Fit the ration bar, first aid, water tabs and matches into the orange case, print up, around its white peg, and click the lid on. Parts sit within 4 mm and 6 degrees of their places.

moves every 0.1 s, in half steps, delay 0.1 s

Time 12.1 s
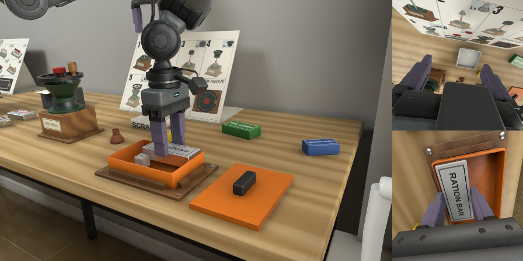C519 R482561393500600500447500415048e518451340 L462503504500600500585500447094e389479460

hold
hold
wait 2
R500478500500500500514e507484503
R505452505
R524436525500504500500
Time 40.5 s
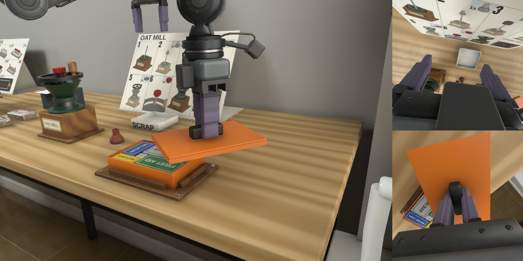C519 R500546375500600500530500405019e516426320 L462503504500600500585500447094e389479460

R448502531500568500500e516524535
R447502529500568500500
R450504532500566500500
R447512527499560502500
R449520528500548502500
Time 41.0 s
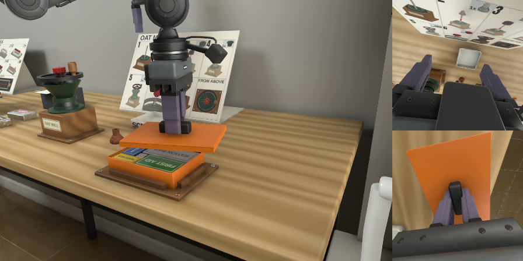C519 R485547384500600500468500405019e519434331 L462503504500600500585500447094e389479460

R455526527500536500500
R464532521500520500500
R473532515500508500500
R485520508
hold
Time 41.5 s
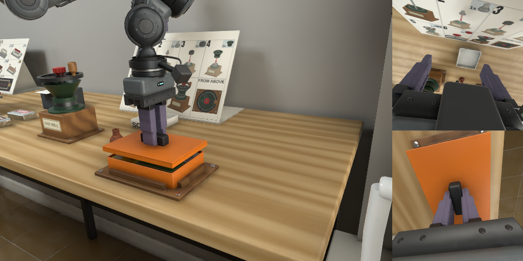C519 R475555390499600500447500415019e521446343 L462503504500600500585500447094e389479460

hold
hold
R500508500
R502518500
R500522500
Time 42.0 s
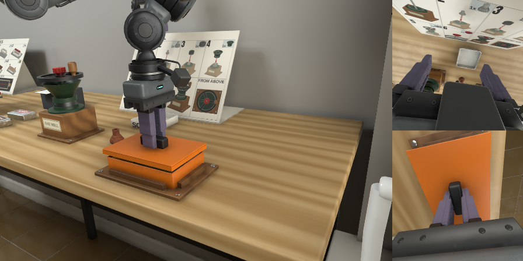C519 R475557390499600500447500415019e521446343 L462503504500600500585500447094e389479460

R500518498
R500510500
hold
hold
R500510498
R500516498
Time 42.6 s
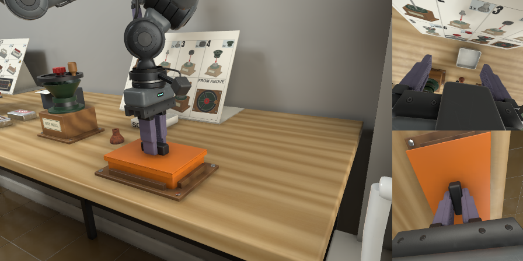C519 R475559390500600500447500415019e520448344 L462503504500600500585500447094e389479460

R500520498
R500522498
R500524498
R500522498
R500514498
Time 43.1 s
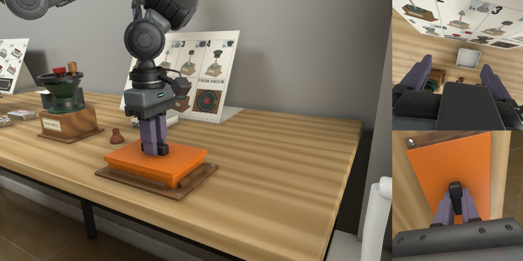C519 R475560390500600500447500415019e520448344 L462503504500600500585500447094e389479460

R500504498
R500498498
R500492498
hold
hold
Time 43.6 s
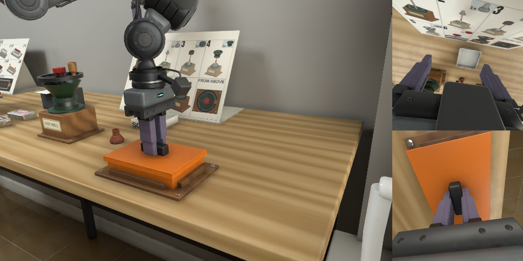C519 R475559390499600500447500415019e520448343 L462503504500600500585500447094e389479460

R500502502
R502506501
R500504500
hold
hold
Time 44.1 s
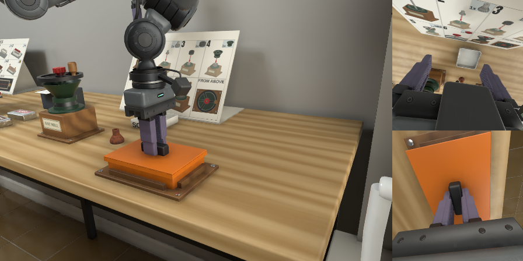C519 R475560390500600500447500415019e520448344 L462503504500600500585500447094e389479460

R500502500500500500511
R500496500500500500540
R500476500500500500540
R502448500500500500540
R502416500500500500540
R500400498500500500540
R500414500500500500540
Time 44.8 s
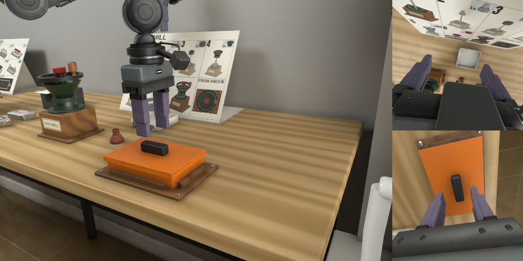C519 R475546390499600501447500415055e521443341 L462503504500600500585500447094e389479460

R500438500498500500535
R500468500
hold
hold
hold
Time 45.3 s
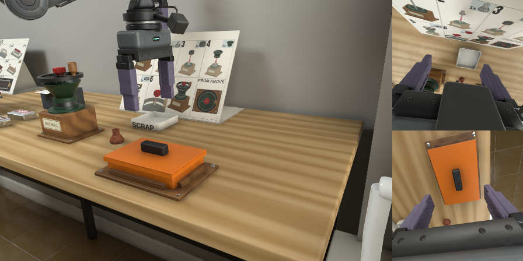C519 R475535390499600500447500415094e522438339 L462503504500600500585500447094e389479460

hold
hold
hold
hold
hold
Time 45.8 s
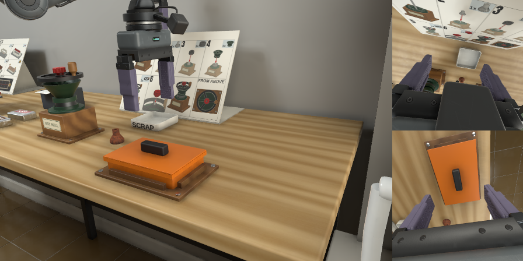C519 R475535390499600500447499415094e522438339 L462503504500600500585500447094e389479460

hold
hold
hold
hold
hold
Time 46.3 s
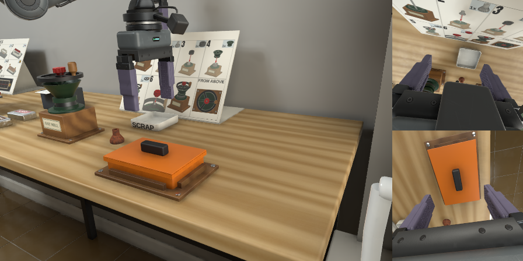C519 R475535390499600500447499415094e522438339 L462503504500600500585500447094e389479460

done
